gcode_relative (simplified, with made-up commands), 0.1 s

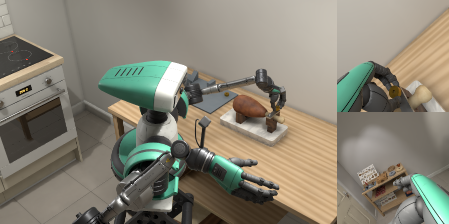R 347 -399 534, 88 28 -37, 34 -94 8, 96, tips 15 -12 123, 21 106 124, 4 106 125, -13 107 122, -28 104 102. L 521 486 154, 0 1 -100, -73 -68 0, 17, tips 16 -32 123, 25 -64 125, 5 -64 124, -10 -40 63, -21 -39 56. Base. Camera 213 -1267 1325, -9 82 -56, 100 7 -6

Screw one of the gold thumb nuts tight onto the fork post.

T2 G91 G1 X0.0 Y0.0 Z0.0 A-0.1 B0.1 C-11.9 S2.6
T2 M100 (thumb) -0.5 2.6 1.9
T2 M100 (middle) 0.1 -1.6 1.3
T2 M100 (little) -0.2 -0.1 -1.1
